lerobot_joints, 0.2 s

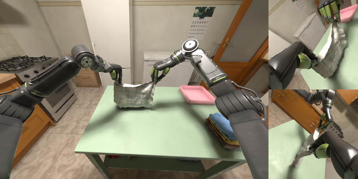R joints 88 26 -53 56 114 -96 -59, 551 -109 1050, -2 23 -97, -13 96 23, 0, tips 14 45 123, 22 49 125, 4 50 127, -13 47 122, -28 49 109. L joints 88 41 -62 100 74 -72 23, 551 102 1046, 17 -12 -98, -80 56 -21, 0, tips 15 -39 125, 22 -51 126, 7 -50 126, -13 -47 122, -28 -49 109. Torso joints 323. Base. Camera 111 3 1308, 81 2 -58, 2 -100 0
{"right_j1.pos": 88.3, "right_j2.pos": 25.5, "right_j3.pos": -52.6, "right_j4.pos": 55.9, "right_j5.pos": 114.0, "right_j6.pos": -96.3, "right_j7.pos": -59.1, "right_grip.pos": 0, "right_thumb_x.pos": 14.1, "right_thumb_y.pos": 45.1, "right_thumb_z.pos": 123.3, "right_index_x.pos": 21.6, "right_index_y.pos": 49.2, "right_index_z.pos": 125.3, "right_middle_x.pos": 3.6, "right_middle_y.pos": 49.6, "right_middle_z.pos": 126.6, "right_ring_x.pos": -12.7, "right_ring_y.pos": 47.4, "right_ring_z.pos": 122.0, "right_little_x.pos": -28.0, "right_little_y.pos": 48.5, "right_little_z.pos": 109.2, "left_j1.pos": 88.1, "left_j2.pos": 40.5, "left_j3.pos": -61.6, "left_j4.pos": 100.3, "left_j5.pos": 73.7, "left_j6.pos": -71.6, "left_j7.pos": 23.2, "left_grip.pos": 0, "left_thumb_x.pos": 15.4, "left_thumb_y.pos": -39.2, "left_thumb_z.pos": 125.3, "left_index_x.pos": 21.7, "left_index_y.pos": -51.0, "left_index_z.pos": 125.9, "left_middle_x.pos": 6.7, "left_middle_y.pos": -50.1, "left_middle_z.pos": 125.6, "left_ring_x.pos": -12.6, "left_ring_y.pos": -46.7, "left_ring_z.pos": 121.7, "left_little_x.pos": -27.6, "left_little_y.pos": -48.9, "left_little_z.pos": 109.0, "t1.pos": 323.3, "forward.pos": 0.0, "left.pos": 0.0, "turn_left.pos": 0.0}

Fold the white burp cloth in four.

{"right_j1.pos": 85.0, "right_j2.pos": 28.3, "right_j3.pos": -52.1, "right_j4.pos": 62.9, "right_j5.pos": 114.2, "right_j6.pos": -95.0, "right_j7.pos": -57.4, "right_grip.pos": 0, "right_thumb_x.pos": 20.5, "right_thumb_y.pos": 81.4, "right_thumb_z.pos": 100.7, "right_index_x.pos": 18.2, "right_index_y.pos": 26.1, "right_index_z.pos": 112.9, "right_middle_x.pos": 5.8, "right_middle_y.pos": 34.9, "right_middle_z.pos": 118.0, "right_ring_x.pos": -12.7, "right_ring_y.pos": 47.7, "right_ring_z.pos": 121.9, "right_little_x.pos": -27.9, "right_little_y.pos": 49.3, "right_little_z.pos": 109.2, "left_j1.pos": 86.5, "left_j2.pos": 42.1, "left_j3.pos": -62.0, "left_j4.pos": 104.4, "left_j5.pos": 72.8, "left_j6.pos": -72.0, "left_j7.pos": 25.9, "left_grip.pos": 1, "left_thumb_x.pos": 20.8, "left_thumb_y.pos": -82.9, "left_thumb_z.pos": 99.7, "left_index_x.pos": 18.5, "left_index_y.pos": -26.5, "left_index_z.pos": 112.9, "left_middle_x.pos": 4.9, "left_middle_y.pos": -38.2, "left_middle_z.pos": 119.2, "left_ring_x.pos": -12.6, "left_ring_y.pos": -46.6, "left_ring_z.pos": 121.7, "left_little_x.pos": -27.0, "left_little_y.pos": -49.2, "left_little_z.pos": 108.9, "t1.pos": 323.3, "forward.pos": 0.0, "left.pos": -0.1, "turn_left.pos": 0.0}
